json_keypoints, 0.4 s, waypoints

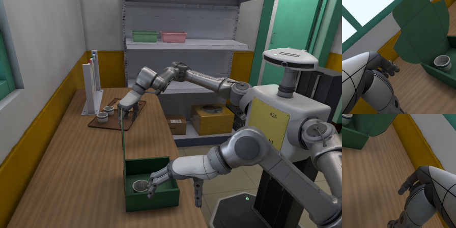R 687 -277 112, 8 -14 -99, 88 48 1, 39, tips 12 13 134, 17 89 135, 7 47 80, -11 43 71. L 672 282 178, 18 -10 -98, -86 46 -21, 104, tips 9 10 133, 25 -112 135, 6 -113 135, -11 -113 131. Base. Camera 863 694 619, -34 -84 -43, -93 36 4
{"right": {"points": [676.9, -260.7, 230.8, 661.1, -291.3, 112.1, 712.9, -263.2, 112.6], "thumb": [12.4, 12.7, 133.9], "index": [16.6, 89.0, 135.3], "middle": [6.5, 46.6, 79.8], "ring": [-10.7, 43.4, 70.9]}, "left": {"points": [649.5, 293.9, 295.1, 618.3, 310.8, 164.9, 725.0, 253.8, 190.6], "thumb": [8.8, 10.0, 133.1], "index": [24.9, -112.4, 134.9], "middle": [6.5, -112.6, 135.3], "ring": [-11.4, -113.3, 131.3]}, "base": [0.0, 0.0, 0.000]}

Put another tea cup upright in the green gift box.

{"right": {"points": [726.5, -402.3, 225.7, 710.8, -434.1, 107.4, 762.1, -404.9, 107.4], "thumb": [12.7, 11.9, 133.9], "index": [16.7, 89.2, 135.3], "middle": [6.6, 46.7, 79.5], "ring": [-10.7, 43.4, 71.0]}, "left": {"points": [649.4, 293.7, 295.1, 618.1, 310.7, 164.9, 724.8, 253.7, 190.6]}, "base": [0.0, -0.2, 0.000]}
